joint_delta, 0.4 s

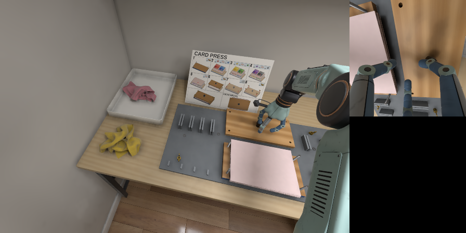R joints 10 48 72 4 61 26, 563 -87 100, -14 7 -99, 78 -61 -15, 55, tips 0 -36 147, 30 18 147, -30 18 147. Torso joints 293. Base. Camera 44 227 738, 60 14 -79, 23 -97 0

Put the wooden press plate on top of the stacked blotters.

R483530431466461763499t500500500i500500500m500500501 B500500500
